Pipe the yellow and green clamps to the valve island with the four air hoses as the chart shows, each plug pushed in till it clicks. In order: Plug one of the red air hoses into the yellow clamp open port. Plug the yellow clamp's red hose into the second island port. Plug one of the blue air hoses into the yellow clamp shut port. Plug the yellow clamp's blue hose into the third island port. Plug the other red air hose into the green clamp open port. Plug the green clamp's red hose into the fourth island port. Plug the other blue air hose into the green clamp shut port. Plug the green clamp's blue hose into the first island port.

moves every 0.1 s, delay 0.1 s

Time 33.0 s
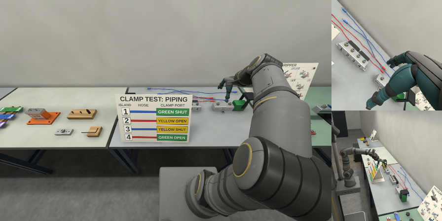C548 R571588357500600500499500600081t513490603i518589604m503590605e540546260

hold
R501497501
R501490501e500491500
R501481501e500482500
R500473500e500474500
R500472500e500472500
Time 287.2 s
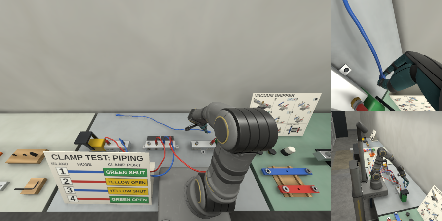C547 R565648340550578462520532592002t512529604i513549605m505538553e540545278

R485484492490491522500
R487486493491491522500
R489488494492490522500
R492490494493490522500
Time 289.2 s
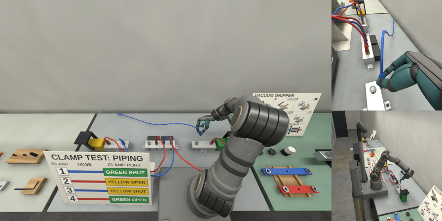C547 R550635331476578442422520559002t516529604i513549605m506538553e555551287

R498505490498491516500
R499507488499493512500
R499508487499496508500
R500506490499497505500
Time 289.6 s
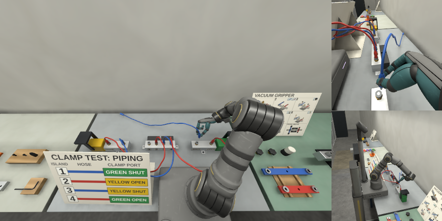C547 R549636327469571437413505549002t516529604i513549605m506538553e559555292

hold
hold
Rt499526488i505474487
hold
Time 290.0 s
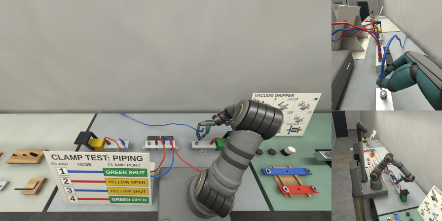C547 R549638325467569436412502547002t516529604i513549605m506538553e560556293

hold
hold
hold
hold
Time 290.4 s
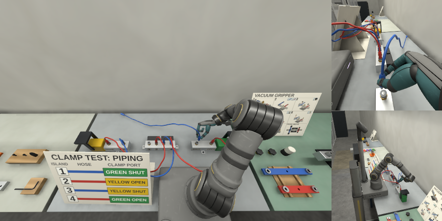C547 R549638325467569436412502547002t514530604i513550606m505538553e560556293

hold
hold
hold
hold
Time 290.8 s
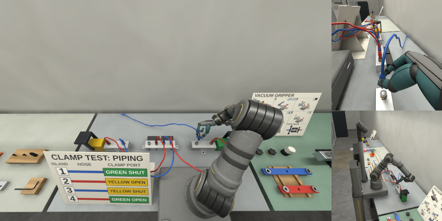C547 R549638325467569436412502547002t512530604i513550606m506538553e560556293

hold
hold
hold
hold
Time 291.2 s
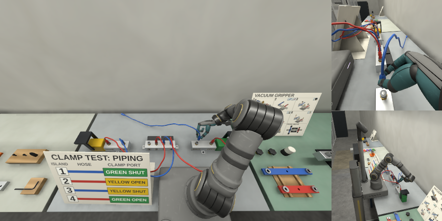C547 R549638325467569436412502547001t512530604i514550606m505538553e560556293

hold
hold
hold
hold
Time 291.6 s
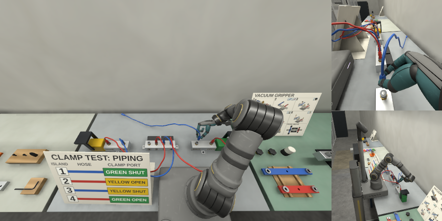C547 R549638325467569436412502547001t511530604i514550606m505538553e560556293

Rt505525489i505473486
hold
hold
hold
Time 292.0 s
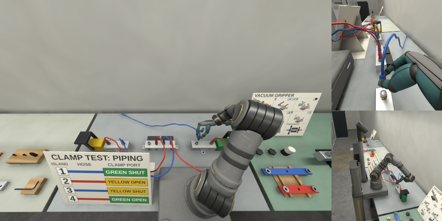C547 R549638325467569436412502547001t512530604i513550606m506538553e560556293

hold
hold
hold
hold
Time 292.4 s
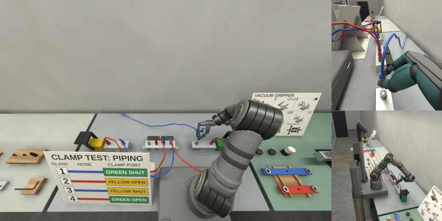C547 R549638325467569436412502547002t512530604i513550606m506538553e560556293

hold
hold
hold
hold
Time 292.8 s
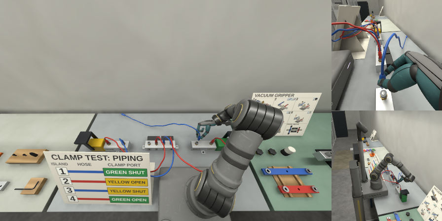C547 R549638325467569436412502547002t513530604i513550606m506538553e560556293

hold
hold
hold
hold
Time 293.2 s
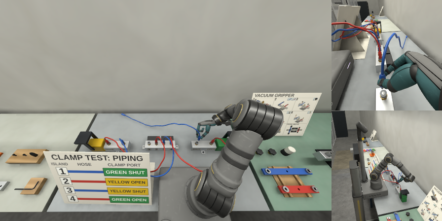C547 R549638325467569436412502547002t513530604i513550606m506538553e560556293

hold
hold
hold
hold
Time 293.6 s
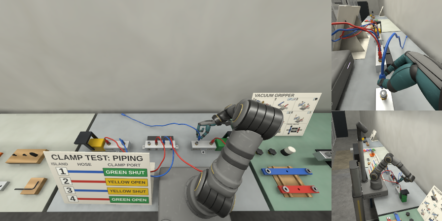C547 R549638325467569436412502547002t513530604i513550606m506538553e560556293

hold
hold
hold
hold
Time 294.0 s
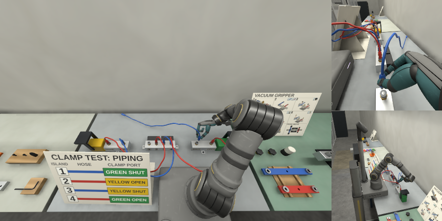C547 R549638325467569436412502547002t513530604i513550606m506538553e560556293

hold
hold
hold
hold
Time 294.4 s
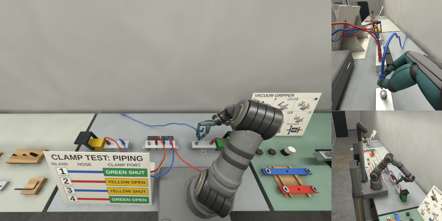C547 R549638325467569436412502547002t513530604i513550606m506538553e560556293

hold
hold
hold
hold
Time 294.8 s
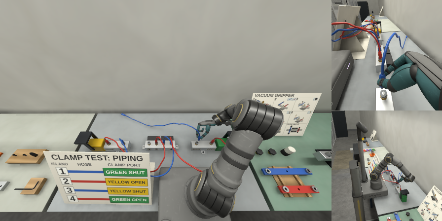C547 R549638325467569436412502547002t513530604i513550606m506538553e560556293

hold
hold
hold
hold
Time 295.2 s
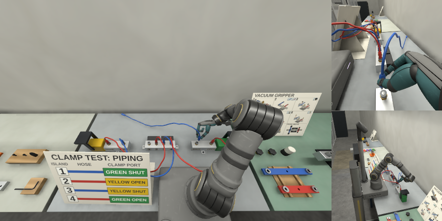C547 R549638325467569436412502547002t513530604i513550606m506538553e560556293

hold
hold
hold
hold
